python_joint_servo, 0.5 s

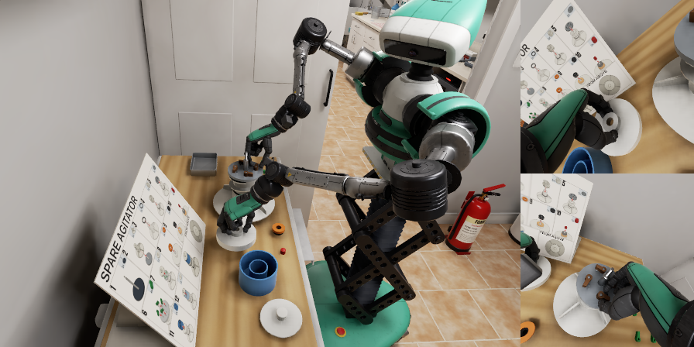R joints 119 20 -120 112 64 -64 120, 475 13 177, 5 19 -98, 96 -26 0, 7, tips 15 31 124, 15 63 125, 6 44 75, -10 40 66, -21 39 59. L joints 98 55 -114 105 49 -51 70, 540 216 87, 1 1 -100, -100 0 -1, 30, tips 15 -23 125, 23 -68 126, 6 -68 125, -10 -43 56, -22 -42 51. Torso joints 322. Base. Camera 570 923 751, -10 -83 -56, -99 8 6
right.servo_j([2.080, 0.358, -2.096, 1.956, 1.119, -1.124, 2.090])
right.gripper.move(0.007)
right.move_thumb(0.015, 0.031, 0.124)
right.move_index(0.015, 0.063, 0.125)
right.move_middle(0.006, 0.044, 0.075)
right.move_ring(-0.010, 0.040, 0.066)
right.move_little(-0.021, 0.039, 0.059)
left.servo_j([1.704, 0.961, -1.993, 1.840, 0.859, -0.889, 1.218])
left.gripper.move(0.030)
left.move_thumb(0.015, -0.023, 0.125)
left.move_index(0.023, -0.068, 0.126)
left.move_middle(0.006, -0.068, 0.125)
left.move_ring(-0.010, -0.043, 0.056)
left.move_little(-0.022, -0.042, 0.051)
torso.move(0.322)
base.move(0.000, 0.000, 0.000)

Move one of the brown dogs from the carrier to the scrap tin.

right.servo_j([2.073, 0.357, -2.100, 1.957, 1.108, -1.122, 2.097])
right.move_thumb(0.015, 0.033, 0.124)
right.move_index(0.016, 0.061, 0.125)
right.move_middle(0.006, 0.043, 0.075)
left.gripper.move(0.016)
left.move_thumb(0.016, -0.041, 0.121)
left.move_index(0.022, -0.056, 0.123)
left.move_middle(0.007, -0.061, 0.123)
left.move_ring(-0.011, -0.043, 0.055)
left.move_little(-0.021, -0.041, 0.051)
